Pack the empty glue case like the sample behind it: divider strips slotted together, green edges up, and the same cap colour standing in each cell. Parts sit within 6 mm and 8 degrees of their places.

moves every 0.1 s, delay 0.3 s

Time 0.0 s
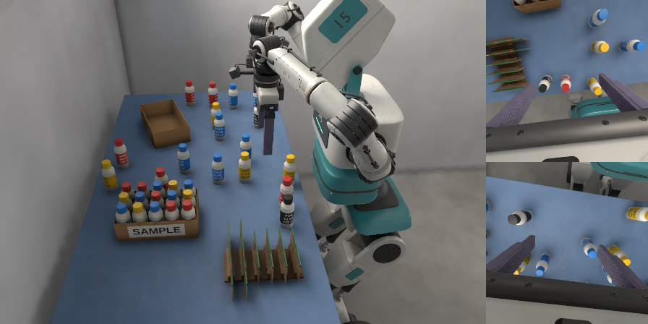C537 R515681582500600500507500400128e544628650 L517668502500600500493500600128e559618442

hold
R500498500 L500498500
R500493500e500493500 L500493500e500493500
R500486500e500485500 L500486500e500485500
R500479500e500480500 L500480500e500480500
R500475500e500478499 L500475500e500479501
R500476500e500478499 L500475500e500479501
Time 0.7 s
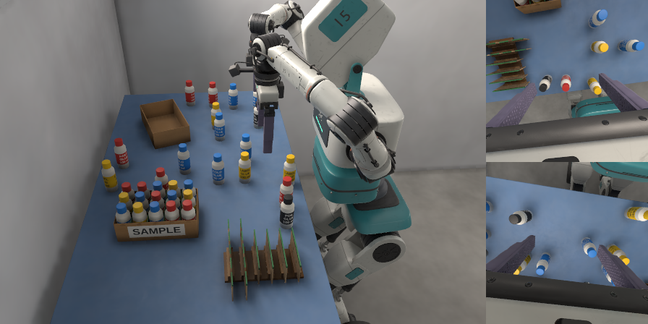C537 R515679582500600500507500400128e544627650 L517666502500600500493500600128e559617442

R500479500e500479500 L500479500e500479500
R500479500e500479500 L500480500e500479500
R500480500e500480500 L500480500e500479500
R500479500e500480500 L500479500e500480500
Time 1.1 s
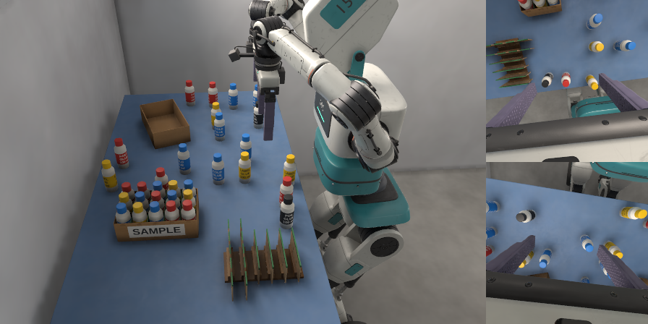C537 R515668582500600500507500400128e544617649 L517656502500600500493500600128e559608443

R500480500e500480500 L500480500e500480500
R500481500e500480500 L500481500e500480500
R500481500e500480500 L500480500e500480500
R500481500e500480500 L500480500e500480500
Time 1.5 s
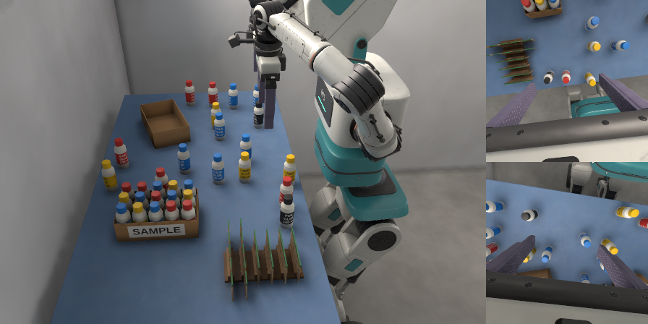C537 R515659582500600500507500400128e544608649 L517646502500600500493500600128e559599443

R500484500e500481501 L500485500e500481499
R500491500e499486501 L500492500e500486498
hold
hold
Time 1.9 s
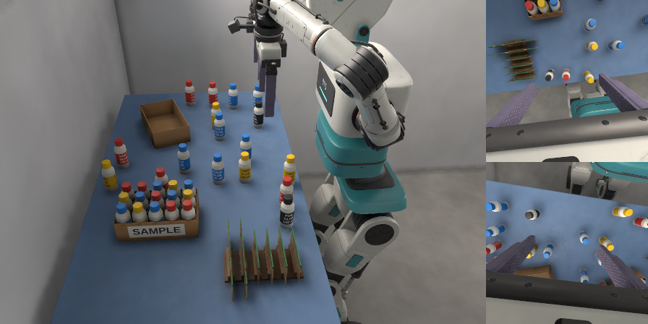C537 R515650582500600500507500400128e544599649 L517638502500600500493500600128e559590443

hold
hold
hold
B500500502
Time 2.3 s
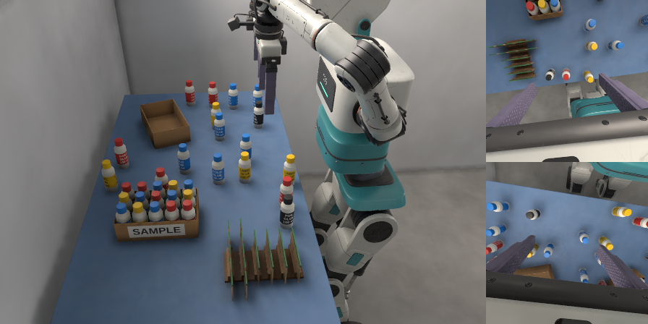C537 R515649582500600500507500400128e544596650 L517637502500600500493500600128e559586442

B499500509
B499500518
B498500529
B497500539
R500500499 L501500499 B497500548
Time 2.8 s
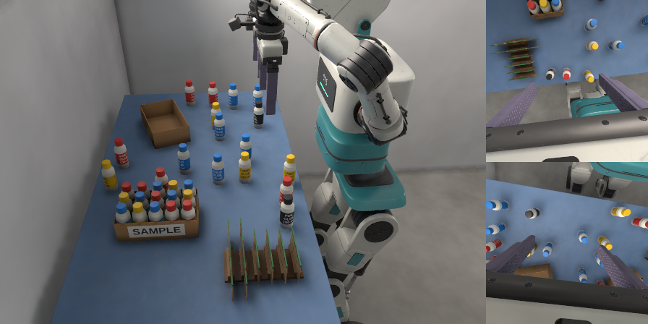C537 R515649581500600500509500400128e543596649 L518637500500600500491500600128e561586442

B496500556
B495500563
B495499568
B495499572
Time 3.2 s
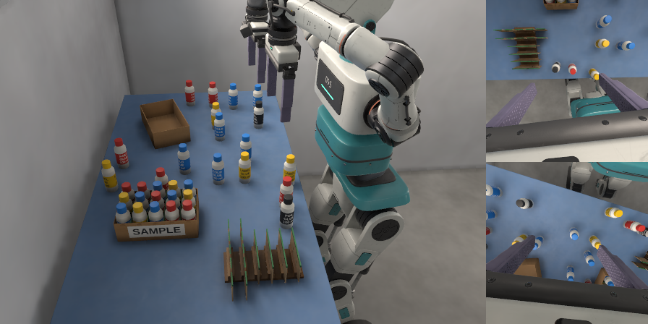C537 R512649569500600500522500402128e533596642 L526637490500600500478500598128e574586438

R500500500 B495500576
B495500578
B495500578
B495499577
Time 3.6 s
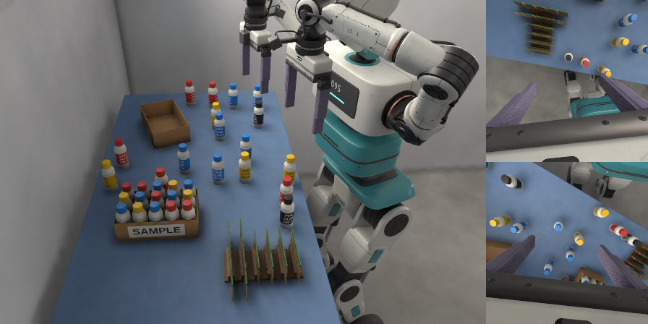C537 R511649550500600500542500409128e516596626 L541637476500600500458500591128e598586435

B495499574
B495500570
B495500565
B496500559
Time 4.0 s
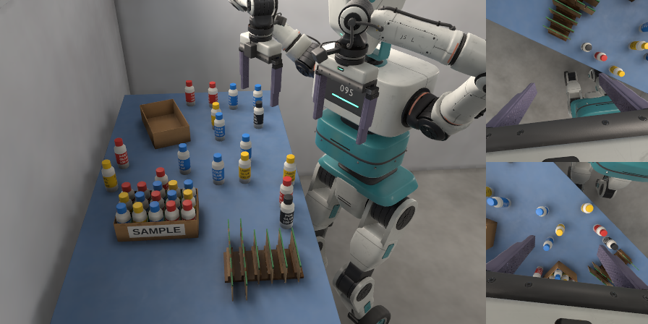C537 R514649529500600500562500422128e501596604 L561637464500600500438500578128e627586438

B496500551
B497500543
B498500534
B499500524
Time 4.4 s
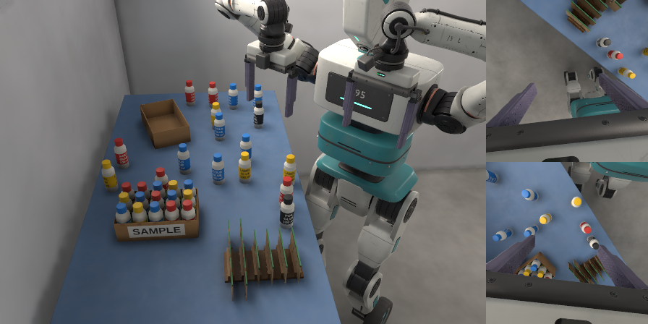C537 R521649513500600500576500435128e493596583 L579637458500600500424500565128e650586446

R499500500 L499500500 B499500513
R499500501
hold
L499500500
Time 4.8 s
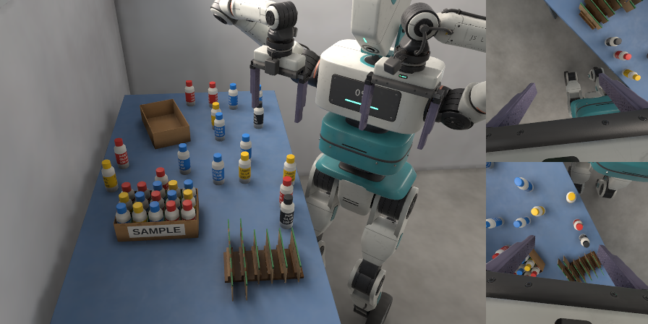C537 R525649505500600500582500443128e490596571 L588637457500600500418500557128e661586452

hold
hold
hold
L507500494500497500500
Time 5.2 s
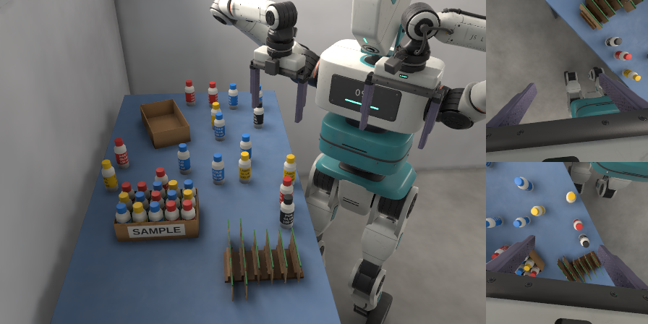C537 R525649506500600500582500443128e490596571 L588637457500600500418500557128e661586453

L516501487500493500500
L526504478500489500500
L533509471500487500500e531514496
L536516469500486500500e534518496
L535522470500485500500e533522495
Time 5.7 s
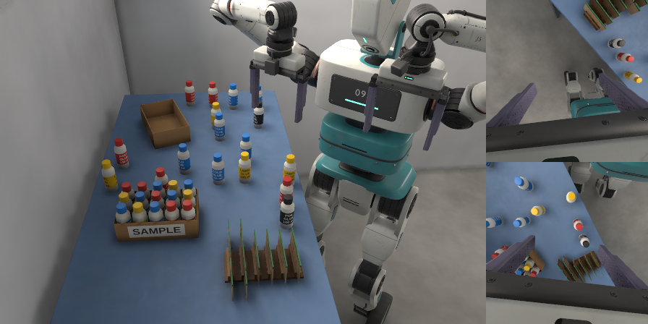C537 R525649506500600500582500443128e490596571 L592637454500600500415500553128e664588452

L532531473500486499500e530525494
L527539476500488499500e526526494
L521545482499491499500e522528493
L515548487499494500500e518532490
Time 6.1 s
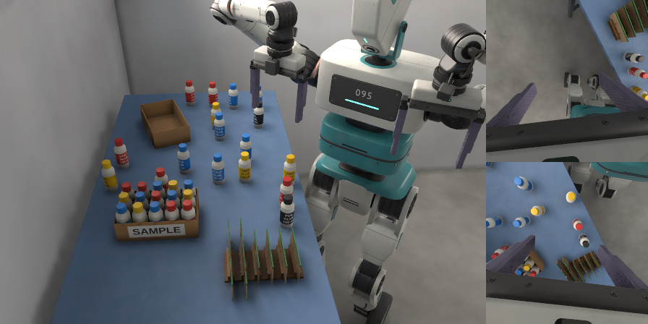C537 R525649506500600500582500443128e490596571 L607644441500600500406499533128e679596450

L510548491500496500500e513530490
L506546494500497500500e509524493
L503536498e505516496
L501524500e503509498
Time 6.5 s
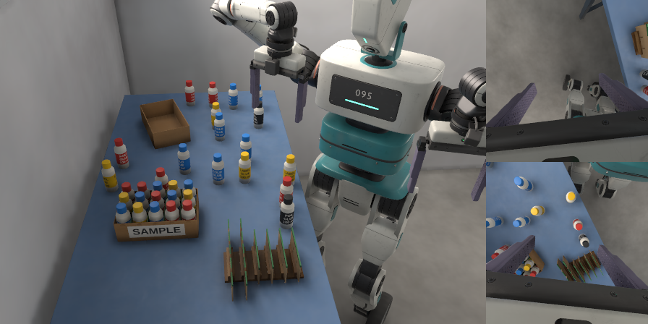C537 R525649506500600500582500443128e490596571 L616663433500600500402500519128e689609446

L500512500
hold
hold
hold
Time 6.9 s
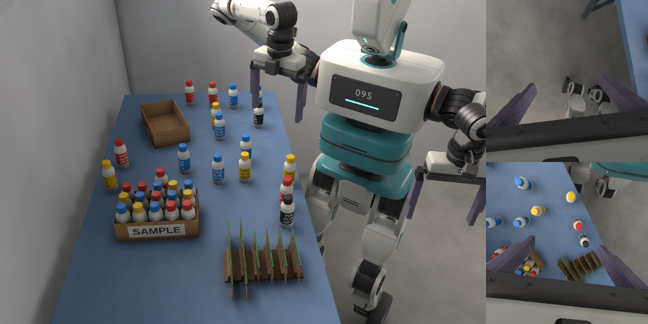C537 R525649506500600500582500443128e490596571 L618679431500600500401500517128e692617444

hold
R499500497500503499460
R498500493500507499460
R497500489499512498460
R496500485499516498500
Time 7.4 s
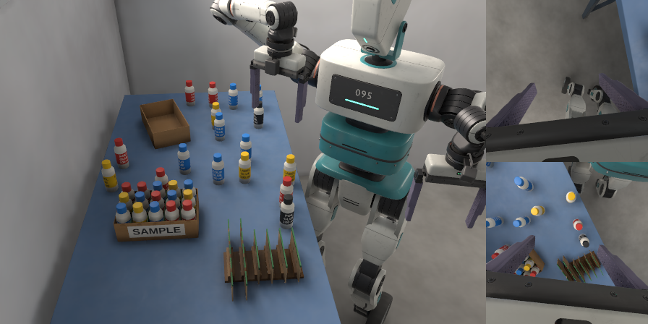C537 R525649506500600500582500443128e490596571 L618680431500600500401500517128e692617444

R494500483499518497460
R494500482499518497460
R495500482499518497460e504496493
R495500482499519497460e505495494
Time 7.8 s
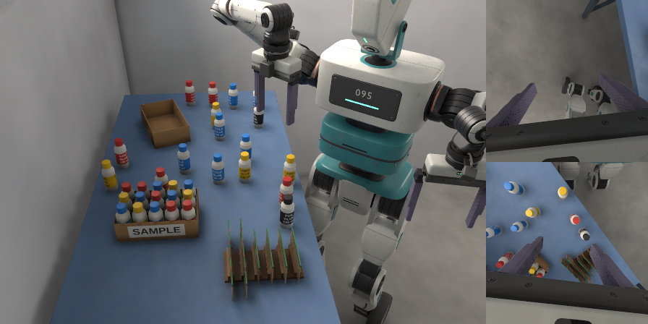C537 R523649500503600499569497427088e490595569 L618680431500600500401500517128e692617444

R495499482499519497460e504496493
R495499481499518497460
R494500481499518497472
R494500482498519497500
